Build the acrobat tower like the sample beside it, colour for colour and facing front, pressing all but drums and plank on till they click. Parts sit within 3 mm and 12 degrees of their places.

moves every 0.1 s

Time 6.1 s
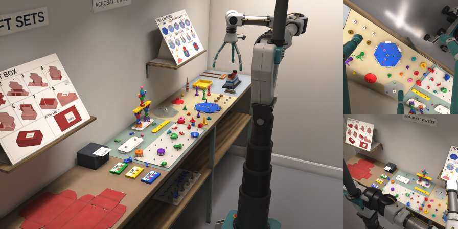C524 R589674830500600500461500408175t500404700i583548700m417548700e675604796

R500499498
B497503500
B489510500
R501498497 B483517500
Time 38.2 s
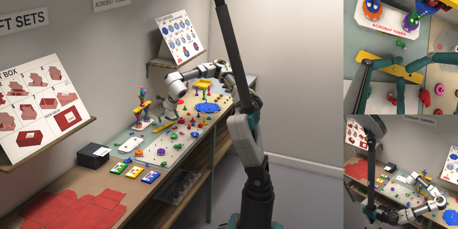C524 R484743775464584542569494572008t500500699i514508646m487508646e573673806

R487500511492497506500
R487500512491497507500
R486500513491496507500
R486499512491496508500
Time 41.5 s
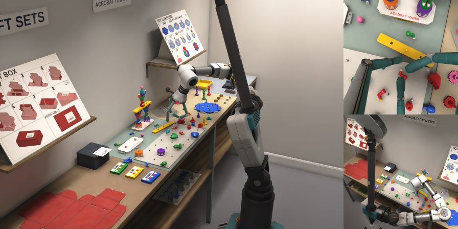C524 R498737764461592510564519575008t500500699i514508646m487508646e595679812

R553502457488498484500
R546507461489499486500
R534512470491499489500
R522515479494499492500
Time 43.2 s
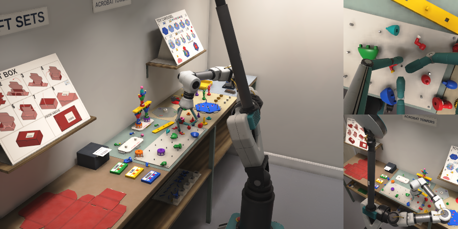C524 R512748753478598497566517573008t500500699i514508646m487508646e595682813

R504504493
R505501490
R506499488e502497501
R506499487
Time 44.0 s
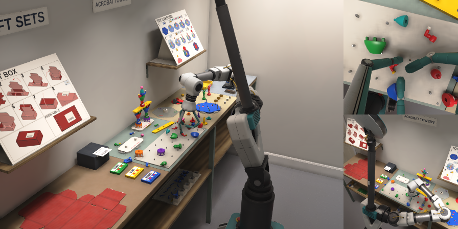C524 R516749747478598497566517573008t500500699i514508646m487508646e594681812

R503486494
R501481497
R501480498
R500484499
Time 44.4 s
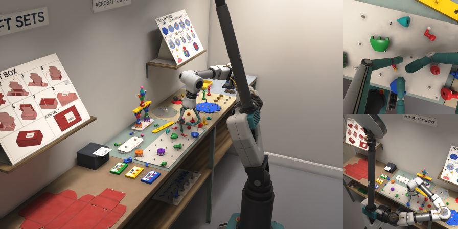C524 R516744747478598497566517573008t500500699i514508646m487508646e593680812

hold
hold
hold
hold
R503494498
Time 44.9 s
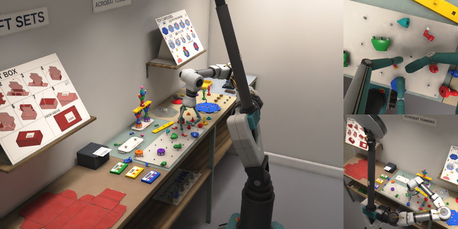C524 R516742747478598497566517573008t500500699i514508646m487508646e593679812

R506488496
R511482492
R517478487
R522478482
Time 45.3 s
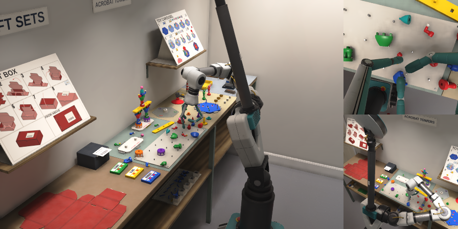C524 R519738745478598497566517573008t500500699i514508646m487508646e594678812

R523480479e505489499
R520488480
R514497484
R508501490
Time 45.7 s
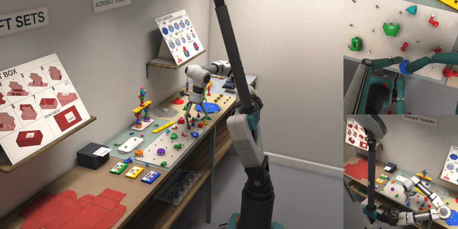C524 R525734739478597498566517573008t500500699i514508646m487508646e594674811

hold
hold
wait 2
Rt500495502i501501505m498501505
Rt500472507i513508528m487508528
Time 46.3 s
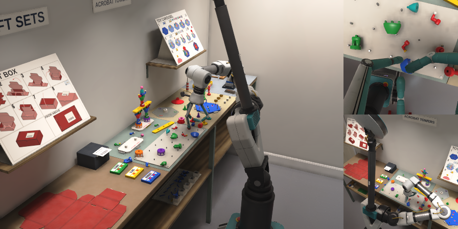C524 R525735739478598497566517573010t500498700i514508648m486508647e593674811

Rt500452508i538522548m461522548
Rt500423499i554532542m445531542
Rt500444495i544526520m456526520
R501499498t500463492
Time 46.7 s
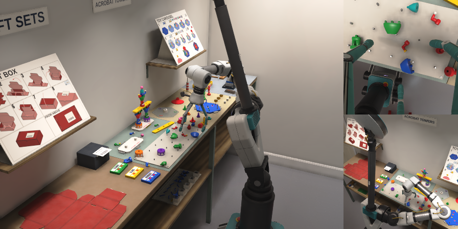C524 R525735739478598497566517573152t500418704i571542700m428541700e593674811

Ri512507500m488507500
Ri507504499
hold
Re506500501
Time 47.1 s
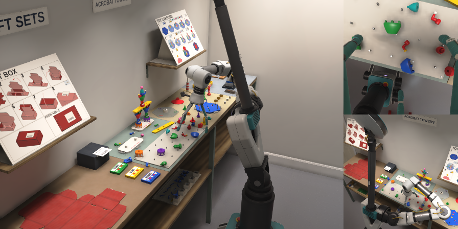C524 R525735739478598497566517573175t500404700i583548700m416548700e593674811

Re510492499
Re513485498
Re513481496
Re515477495
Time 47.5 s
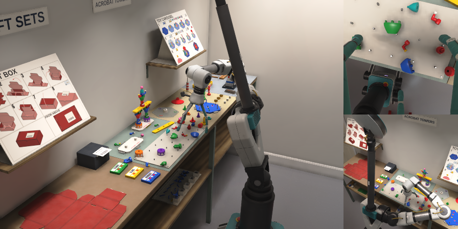C524 R525735739478598497566517573175t500404700i583548699m416548700e595671810

Re515476494
Re515477494
R500499499e515476493
Re514476492
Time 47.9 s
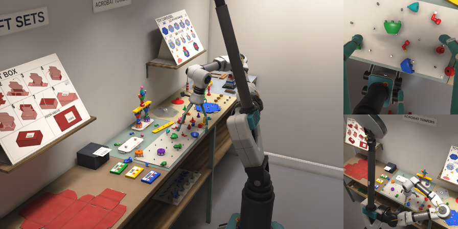C524 R525735738478598497566517573175t500404700i583548699m416548700e598662808

hold
hold
hold
hold
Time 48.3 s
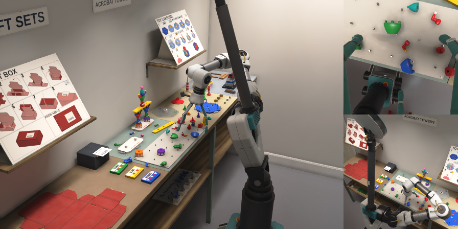C524 R525735739478598497566517573175t500404700i583548699m416548700e600658806

hold
R501497499t500501500i499499500m501499500
R501496499t500506500i494496500m506496500
R502494500t500511500i490494500m510494500e503508503
R502493500500499499500t500511500i490494500m509495500e502511505
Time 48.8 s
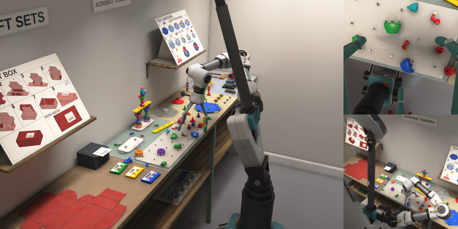C524 R526734739478598497566517573159t500414700i574543700m425543700e601658806

R502493501t500510500i490494500m509495500e501513505
R502493502501498498500t500510500i490494500m509495500e499512505
R502494503501498497500t500510499i490494500m509495499e500510505
R502494503501498496500t500510499i490494500m509495499e497508503
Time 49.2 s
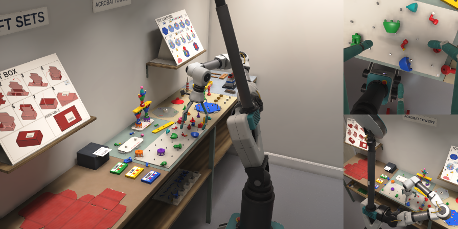C524 R526732740480598497565515575130t500428699i561535700m438536700e600660807

R502495504501498496500t500511500i490494500m509495500e497509503
R502495505501497496500t500513500i490494500m511494500e497510503
R502496505501497496500t500512500i490494500m511494500e497511504
R502496506501496495500t500512500i490494500m510494500e497510504
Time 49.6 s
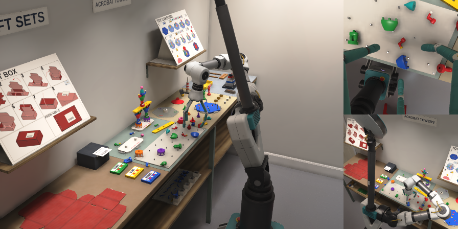C524 R527731742485599498563512577098t500444699i547527700m451528699e599662808

R502497506502496495500t500512500i490494500m510494500e496508503
R502498507502496494500t500512500i490494500m510494500e496507503
R502498507502496494500t500512500i489494500m510494500e497504502
R502498508501496494500t500512500i489494500m510494500e498502500
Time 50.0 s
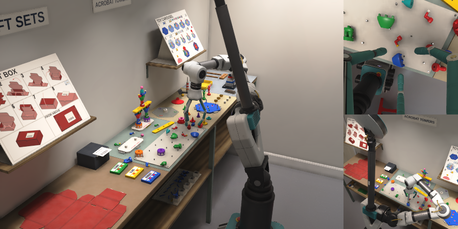C524 R528731744491600499560507579067t500461699i534519700m464521700e597664808

R502498508501495494500t500512500i489494500m510494500e497501499
R502499508501495493500t500512500i489494500m511494500e497502501
R502499508501495493500t500512500i489494500m511494500
R502500508501496493500t500505500i495497500m511494500
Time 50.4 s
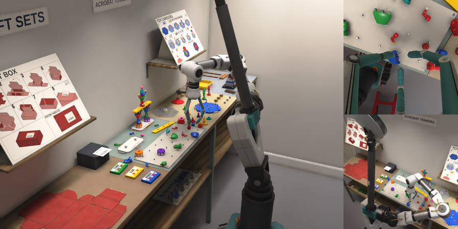C524 R529731747498600499557502582034t500477700i520511700m478513700e595663808

R502499508502496494500t500505500i495497500m504497500
R502500508501495494500t500501500i499499500m501500500
R502500508501495494500t500510497i487493496m511494496
R501500508501495494500t500502500i499499500m502499500
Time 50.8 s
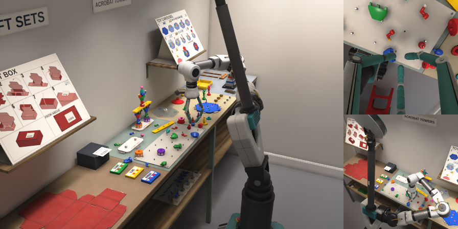C524 R530731750505600500553498585016t500484698i511507698m487508698e594664808

R502500508501495493500t500506499i492495498m508495498
R501500508501496493500t500497502i505503502m496502502
R502501508501496493500t500497501
R501501508501496494500
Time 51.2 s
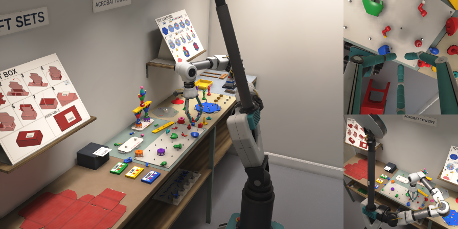C524 R531732753512599501548493587023t500482700i515509699m484509699e591664808

R501501508501495494500e497499500
R502501508500495494500e497497498
R502501508500495493500
R502501507500496493500
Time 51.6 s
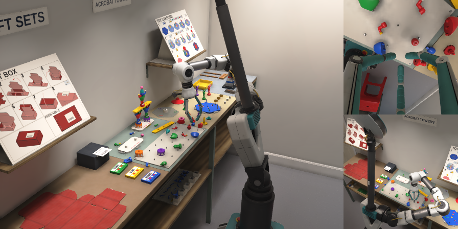C524 R531732756518598502543490590024t500481700i516509700m484509700e590663807

R502501508500496493500
R501501508500496493500
R502501508500495494500
R502502508500495494500
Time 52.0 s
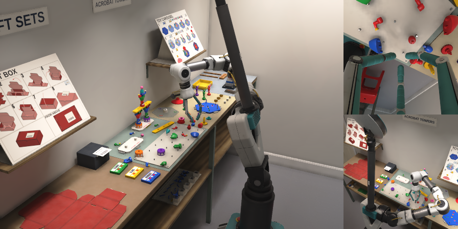C524 R532733759525597502538488592024t500481700i516509700m484509700e588663807

R502502508500495494500
R502502508500496493500
R502502508500496493500
R502503508500496493500
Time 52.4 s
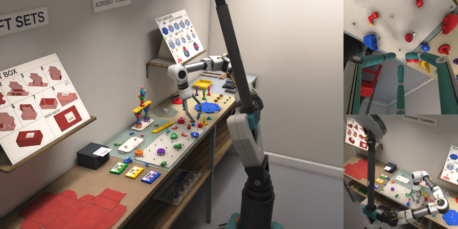C524 R533734761532595503533486593024t500481700i516509700m484509700e586663806

R503503508500495493500
R503503508500495493500
R503503508499496494500
R503503508499496494500
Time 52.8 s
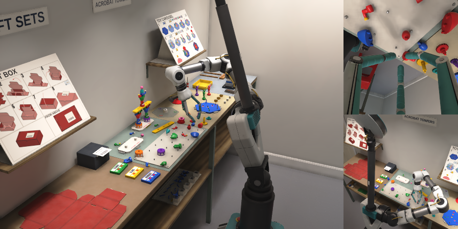C524 R534735764538592505527484595024t500481700i516509700m484509700e583664806

R503504508499496494500
R503504507499496494500
R503504506500497495500
R503504505500497495500
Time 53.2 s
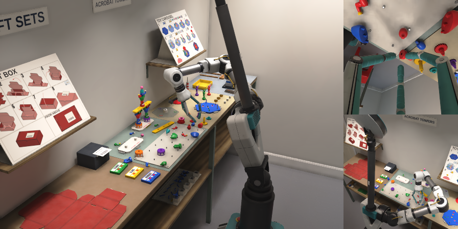C524 R535736767544590505523483596024t500481700i516509700m484509700e582665806

R503504505500497496500
R503505504499497496500e498501500
R504505504499498496500e498502500
R504505504499498497500
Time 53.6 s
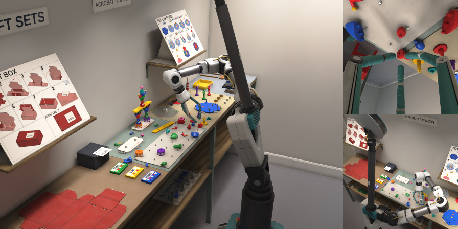C524 R537738769547588505520483597024t500481700i516509700m484509700e581666806

R504505503500499497500
R504505502500499498500
R504504501
R503504500
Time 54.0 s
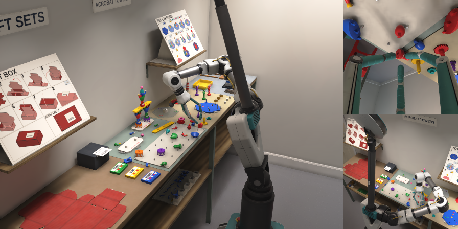C524 R538740770549587506518483597024t500481700i516509700m484509700e581666806

hold
R502501499
hold
hold
hold
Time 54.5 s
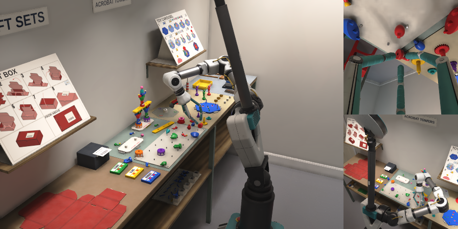C524 R538740770549587506518483597024t500481700i516509700m484509700e581667807

R504505499500499500500
R508512500
R511517500
R511517500
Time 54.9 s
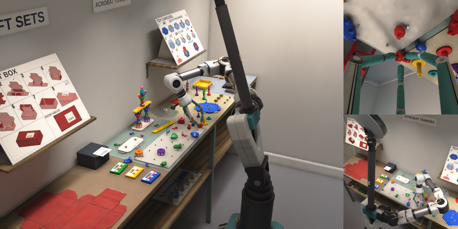C524 R540744770549587506517483597024t500481700i516509700m484509700e582668807

R508512500
hold
hold
Rt500503500i497498500m503499500
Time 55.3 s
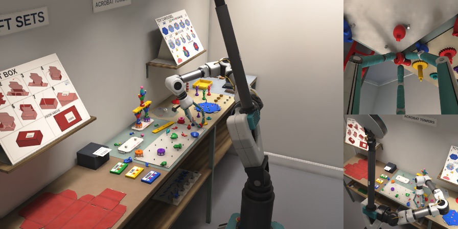C524 R542747770549587506517483597024t500481700i516509700m484509700e583670808

Rt500505500i495497500m504497500
Rt500505500m504497500
Rt500505500i495497500m504497500
Rt500502499i497498499m503498499
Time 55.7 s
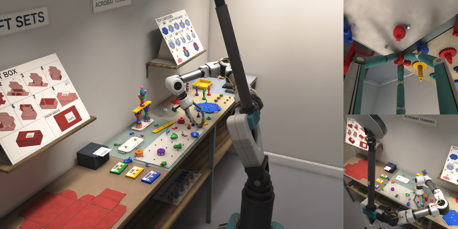C524 R542747770549587506517483597016t500486700i512507700m487508700e583670808

Rt500506497i492495496m509495496
Rt500507497i490494496m510495496
Rt500506498
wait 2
R501495499
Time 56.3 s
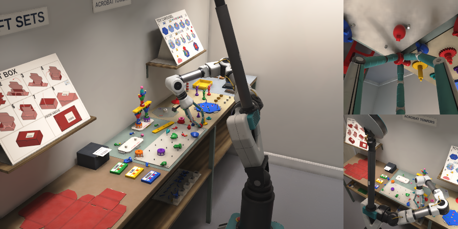C524 R542747770549587506517483597014t500487699i512507700m488507699e583670808

R500491498
R498485495501500502500
R494482489502500505500
R488480481504499511500e499486495
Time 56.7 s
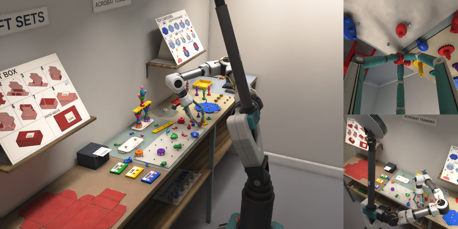C524 R541743769547588507518483597014t500487699i512507700m488506699e584669808

R482480474505499516500e498483494
R477481467506499520500e496481493
R474484462506499523500e493481491
R472486459506499525500m509497497e492480490
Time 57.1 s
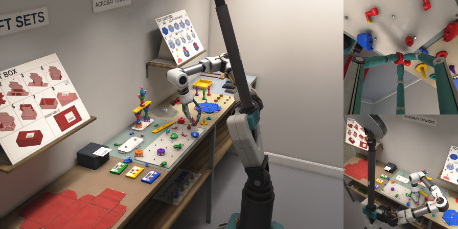C524 R532738760528595513520480596014t500487699i512507700m488507699e582663806

R471488457506499526500
R471490457506499526500
R471492457506499526500
R471493457506499526500e481479483
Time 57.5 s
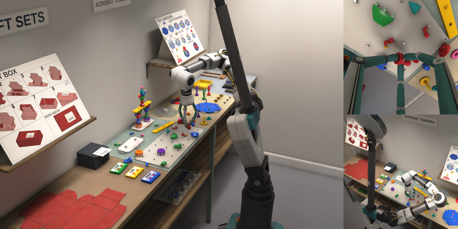C524 R521736748502598520525480595014t500487699i512507700m488507699e577656801

R471494457506499526500e479476480
R471495457506499526500e476474476
R471497457506499526500
R471499457506499526500
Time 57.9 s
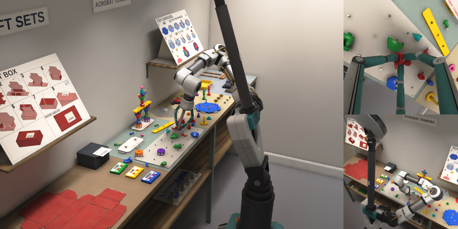C524 R510734736475593527529480593014t500487699i512507700m488507699e569648794

R471501458506499526500
R471504458506499526500
R471508458506499526500e452479448
R472514460505499525500
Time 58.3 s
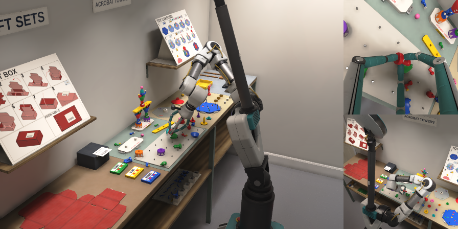C524 R500735725452581533534482592014t500487699i512507700m488507699e556640780

R474519463505498523500
R481524471503498518500
R487526480502499512500
R493525488501499507500
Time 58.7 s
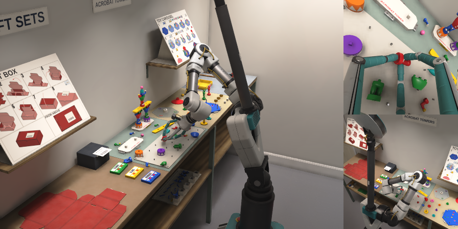C524 R492742716437569536536485592014t500487699i512507700m488507699e540639764

R498522494t500504499i493496497m507498498
R500515497t500501500i497499499m502499499e489507493
Rt500499500i501500500m499500500e495505498
Rt500499500i501501500m499501500
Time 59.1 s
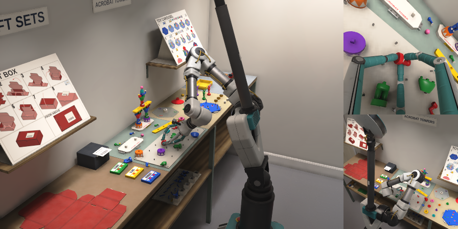C524 R492746715436568535535485592016t500486699i513507700m487507699e535642759

Rt500498500i501501500m499501500
hold
hold
Rt500501500
